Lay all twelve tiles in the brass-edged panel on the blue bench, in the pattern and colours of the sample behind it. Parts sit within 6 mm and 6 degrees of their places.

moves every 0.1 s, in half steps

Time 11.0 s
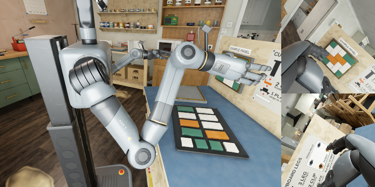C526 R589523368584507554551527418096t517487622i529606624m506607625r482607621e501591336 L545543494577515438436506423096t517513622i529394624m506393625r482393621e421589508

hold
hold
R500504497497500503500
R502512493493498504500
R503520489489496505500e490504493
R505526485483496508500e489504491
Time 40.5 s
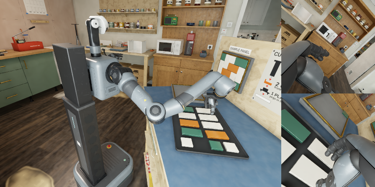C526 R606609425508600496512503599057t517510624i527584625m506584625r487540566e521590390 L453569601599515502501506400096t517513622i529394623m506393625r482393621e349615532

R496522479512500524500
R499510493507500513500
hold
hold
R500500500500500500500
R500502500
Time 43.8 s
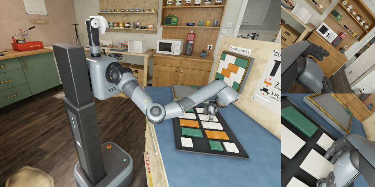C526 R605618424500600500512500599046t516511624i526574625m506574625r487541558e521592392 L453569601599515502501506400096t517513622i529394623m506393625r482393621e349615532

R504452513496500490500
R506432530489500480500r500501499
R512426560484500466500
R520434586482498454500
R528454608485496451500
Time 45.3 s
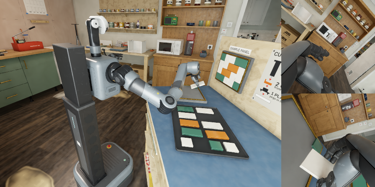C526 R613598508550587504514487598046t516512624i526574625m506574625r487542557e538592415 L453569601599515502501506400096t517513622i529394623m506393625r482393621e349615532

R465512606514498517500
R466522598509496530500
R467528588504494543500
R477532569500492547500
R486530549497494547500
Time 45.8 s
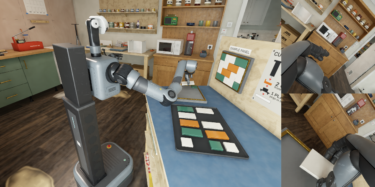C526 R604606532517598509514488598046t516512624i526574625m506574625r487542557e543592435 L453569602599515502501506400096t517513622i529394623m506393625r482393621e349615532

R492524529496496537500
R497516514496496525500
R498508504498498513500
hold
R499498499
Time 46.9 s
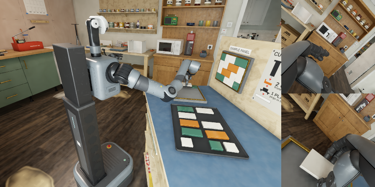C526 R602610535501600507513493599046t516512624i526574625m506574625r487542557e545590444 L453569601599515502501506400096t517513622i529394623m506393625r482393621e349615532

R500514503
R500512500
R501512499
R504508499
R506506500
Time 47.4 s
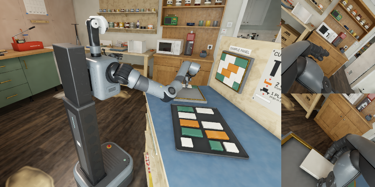C526 R603614535501600506512494599046t516512624i526574625m506574625r487542557e545590445 L453569601599515502501506400096t517513622i529394623m506393625r482393621e349615532

R504502499
R503500500t500510499i500496499m500495498r500501500
Rt500504500i500499500m500498500r500501500
Rt500499500i500501500m500501500r500499500
Rt500499500i500501500m500501500r500499500
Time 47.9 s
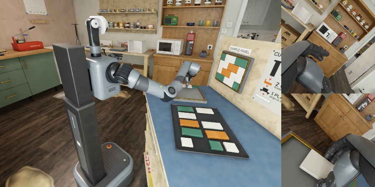C526 R603614535501600506512494599048t516510624i526575625m506575625r487542557e545590445 L453569601599515502501506400096t517513622i529394623m506393625r482393621e349615532

Rt500498500i500502500m500502500
Rt500497500i501506500m500506500r500500502
Rt500497500i501508500m500509500r500499505
Rt500499500r500498506
Rt500501500r500499506
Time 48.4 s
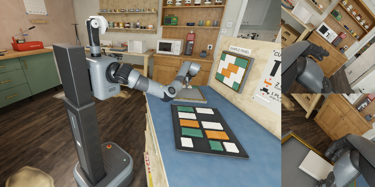C526 R603614535501600506512494599059t516508624i527583625m506584625r487540562e545590445 L453569601599515502501506400096t517513622i529394623m506393625r482393621e349615532

Rt500502500r500500505
hold
R500500503
R500500506
R500500508
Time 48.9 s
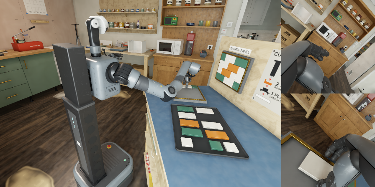C526 R603614536501600506512494599058t516509624i527584625m506584625r487541566e545590446 L453569601599515502501506400096t517513622i529394623m506393625r482393621e349615532

R501500507
R500500506
R500500503t501501500
hold
R501500501
hold
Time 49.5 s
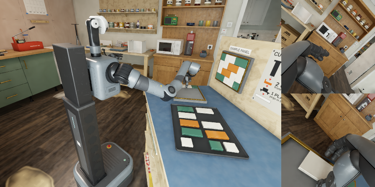C526 R604614537501600506512494599058t517509624i527584625m506584625r487541566e545590447 L453569601599515502501506400096t517513622i529394623m506393625r482393621e349615532

hold
R500496497t500502500
R499488496
R499478499
R500472503t499500500
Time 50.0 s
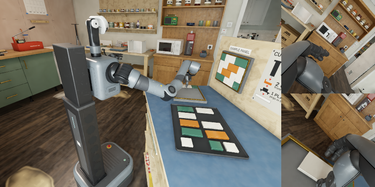C526 R604611537501600506512494599057t517510624i527584625m506584625r487541566e545589447 L453569601599515502501506400096t517513622i529394623m506393625r482393621e349615532

R500480503
Rt500499500
hold
hold
R500494500 L500494500
R500482500e499484501 L500482500e500482500
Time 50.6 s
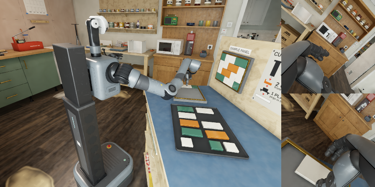C526 R604608537501600506512494599058t517510624i527584625m506584625r487541566e546588447 L453568601599515502501506400096t517513622i529394623m506393625r482393621e349615532

R500466500e499468501 L499466499e500464497
R500456500e499458501 L499458499e499456499
R499460499e500460500 L499462499e499458499
R500472500e499470499 L500472500e500470497
hold
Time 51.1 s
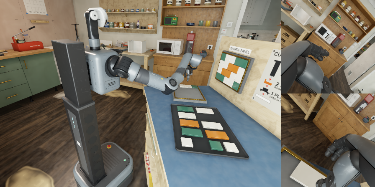C526 R604599537501600506512493599058t517510624i527584625m506584625r487541566e546578448 L453559601599515502501506400096t517513622i529394623m506393625r482393621e349605532

hold
hold
hold
hold
R499494499
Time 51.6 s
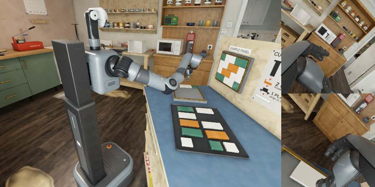C526 R604599537501600506512494599058t517510624i527584625m506584625r487541566e546578448 L453559601599515502501506400096t517513622i529394623m506393625r482393621e349605532

R499488499501500499500
R499482490507500490500
R499480476515502481500
R499480452522506468500
R499480429527508458500
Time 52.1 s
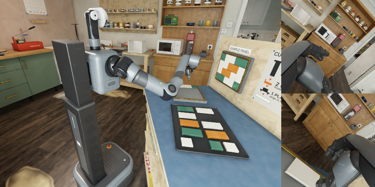C526 R604594530520596519513478597058t517510624i527584625m506584625r487541566e543583437 L453559602599515502501506400096t517513622i529394623m506393625r482393621e349605532

R498488414524510458500
R499494405518512461500
R499500400508510473500
R499502394496506487500
R494502388489502494500
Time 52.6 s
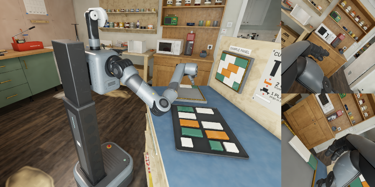C526 R604592506545586525513466593058t517510624i527584625m506584625r487541566e529592409 L453559601599515502501506400096t517513622i529394623m506393625r482393621e349605532

R488502382487502498500e454494431
R479502375486502500500e446496433
R470502372484502501500e440496433
R462504369483502502500
R456506368483502505500
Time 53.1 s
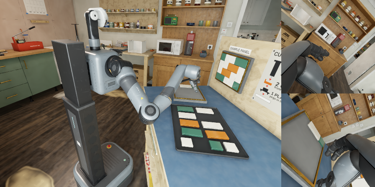C526 R596592468547588512514479597058t517510624i527584625m506584625r487541566e512591391 L453559601599515502501506400096t517513622i529394623m506393625r482393621e349605532

R448514368481500512500
R440526369481498521500
R437542378483498532500
R441554391487498542500
R453560412493498545500
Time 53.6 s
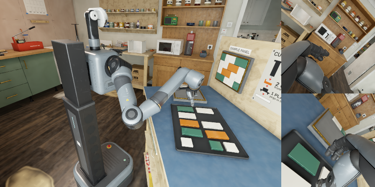C526 R579602436523597500515496599058t517510624i527584625m506584625r487541566e494589380 L453559601599515502501506400096t517513622i529394623m506393625r482393621e349605532

R467558435497498544500
R480546461499500534500
R491532481501500524500
R497516494
hold
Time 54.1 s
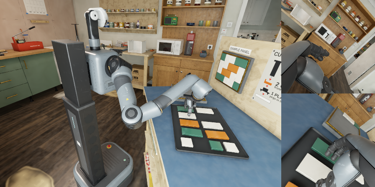C526 R575611428500600501515499599058t517510624i527584625m506584625r487541566e494587379 L453559601599515502501506400096t517513622i529394623m506393625r482393621e349605532

R500502500
hold
hold
hold
R499508499
R499516499499502501500
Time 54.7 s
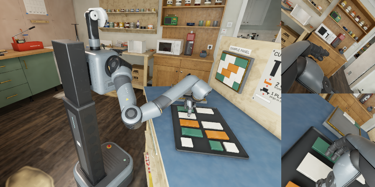C526 R574612428500600500515499599058t517510624i527584625m506584625r487541566e493587379 L453559601599515502501506400096t517513622i529394623m506393625r482393621e349605532

R499522499
R500524500
R500522500
R500518500t500503500i500497500m500497500
R500514500t500505500i500495500m500495500
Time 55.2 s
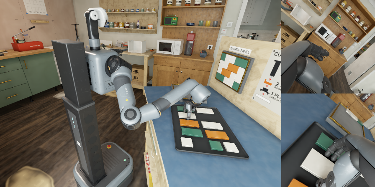C526 R574618428500600500516500599056t517510624i527582625m506583625r487541566e492589379 L453559601599515502501506400096t517513622i529394623m506393625r482393621e349605532

R500510500i500495500m500495500
R500510500t500505500i500495500m500495500
Ri500495500m500495500
Ri500495500m500495500
Ri500495500m500495500
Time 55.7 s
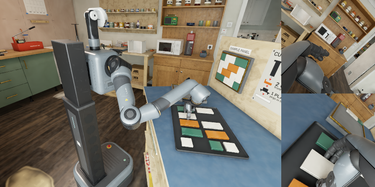C526 R574618428500600500516500599049t517510624i526576625m506576625r487541566e492589379 L452559601599515502501506400096t517513622i529394623m506393625r482393621e349605532

Rt500501500i500495500m500495500
Rt500503500i500499500m500499500
Rt501509500i500498500m500498499r500500499
Rt501514499i500496499m500497498r500500497
R501508499t501514499m500495498
R500496500t501515499i500494499m500494499r500500497
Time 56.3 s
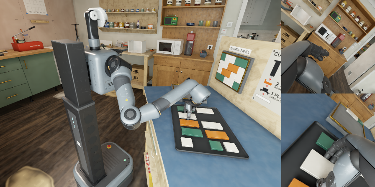C526 R574618428500600499516501599046t517511624i526574624m506575624r487541564e492589379 L452559601599515502501506400096t517513622i529394623m506393625r482393621e349605532

R503478503501500499500r500500497
R514450512502500490500
R526432525501500480500r500500497
R551428551501500466500
R578434580504500455500r500501497
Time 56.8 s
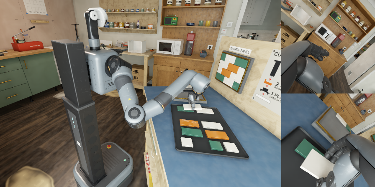C526 R584603436519598500516496599046t517512624i526575625m506575625r487541559e497588380 L453559601599515502501506400096t517513622i529394623m506393625r482393621e349605532

R596454605511502451500
R602474621516504455500
R596486629518504467500r500501499
R584494633519502482500
R568498634519500491500
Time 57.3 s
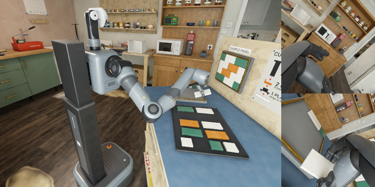C526 R610598470546588513515478596046t517512624i526575625m506575625r487542557e516590393 L453559601599515502501506400096t517513622i529394623m506393625r482393621e349605532

R554500630517500495500
R534500624517500498500
R519500617516498499500
R505506608511496506500
R495512600507494516500
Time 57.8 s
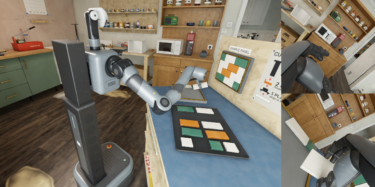C526 R617598499545586523514467594046t517512624i526575625m506575625r486542557e530591412 L453559601599515502501506400096t517513622i529394623m506393625r482393621e349605532

R489522590499490528500
R485530577490488536500
R488532560483488540500
R492530544480490540500
R495522524483494532500
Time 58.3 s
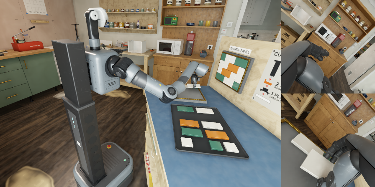C526 R613607519509598515513484598046t517512624i526575625m506575625r486542557e542584431 L453559601599515502501506400096t517513622i529394623m506393625r482393621e349605532

R497516511488496522500
R498508504494498511500
hold
hold
hold
R501500501
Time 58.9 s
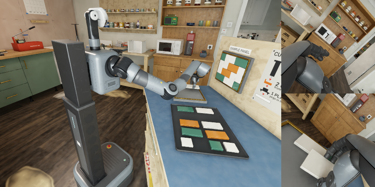C526 R613609520501599511513489598046t517512624i526575625m506575625r486542557e544582437 L453559601599515502501506400096t517513622i529394623m506393625r482393621e349605532

R501500501500502500500
R500502503
R500502503501502499500t500513498r500501499
R501508501
R501512501
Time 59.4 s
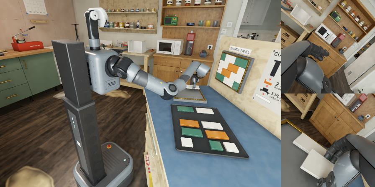C526 R613611521502599512515488598046t516512623i526575625m506575625r486543556e544582437 L453559601599515502501506400096t517513622i529394623m506393625r482393621e349605532

R500514500
R501512499
R504510499
R506506500
R504502499
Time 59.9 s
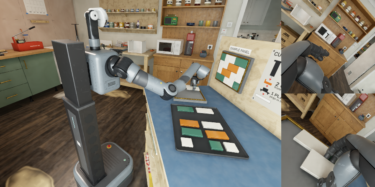C526 R614613521502599512515488598046t516512623i526575625m506575625r486543556e543583438 L453559601599515502501506400096t517513622i529394623m506393625r482393621e349605532

Rt500510500i500495500m500495499
Rt500503500i500498500m500498500
Rt500499500i500501500m500501500
Rt500499500m500501500
Rt499498500i500502500m500502500
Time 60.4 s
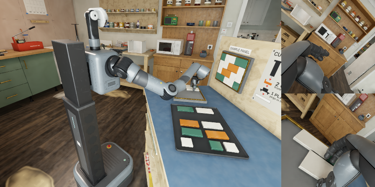C526 R614613520502599512515488598049t517511624i526576625m506576625r486543556e543583438 L453559601599515502501506400096t517513622i529394623m506393625r482393621e349605532

Rt500497500i500505500m500505500r500499502
R499500501t500497500i501507500m500508500r500498505
Rt500499500r500497506
Rt500501500r500498507
Rr500499505
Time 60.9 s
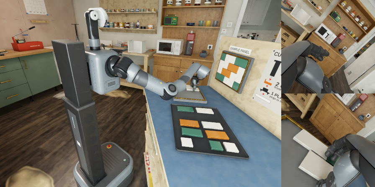C526 R614613521502599512515488598058t516509624i527583625m506584625r487540564e543583438 L453559601599515502501506400096t517513622i529394623m506393625r482393621e349605532

Ri500501500r500500504
R500500503
R501500507
R503500509
R501498510
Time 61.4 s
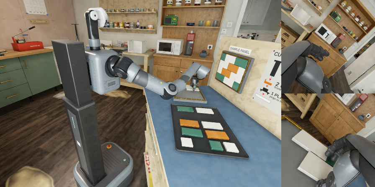C526 R614613522502599512515488598058t516509624i527584625m506584625r487540567e544582439 L453559601599515502501506400096t517513622i529394623m506393625r482393621e349605532

R501500507
R501500504
R500500503t501501500
hold
Rt501502500
hold
Rt500503500
R500496497
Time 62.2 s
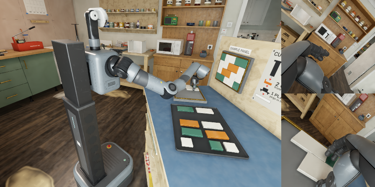C526 R615613523502599512515488598059t517509623i527584625m506584625r487540567e544582440 L453559601599515502501506400096t517513622i529394623m506393625r482393621e349605532

R499486493
R496464484505502490500
R495444474512504478500t500499500
R495440450518506464500
R494450429520510457500
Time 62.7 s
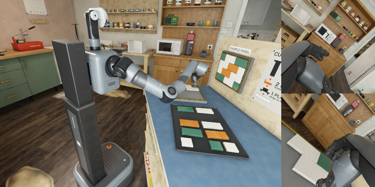C526 R614603517518596519515478596057t517510623i527584625m506584625r487540567e541585428 L453559602599515502501506400096t517513622i529394623m506393625r482393621e349605532

R494466412518512455500
R496482402511512459500
R498494395501508472500
R498500390492504486500
R497500385487502495500e459492439
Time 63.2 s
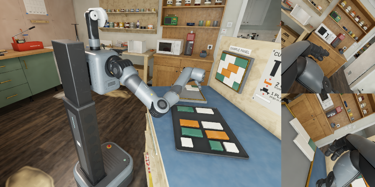C526 R614597490548585522514467594057t517510623i527584625m506584625r487540567e525590403 L453559601599515502501506400096t517513622i529394623m506393625r482393621e349605532

R491502379486500500500e458490443
R486502374484500501500e455488443
R479502369483500502500
R472502365481500504500
R463502362480500505500
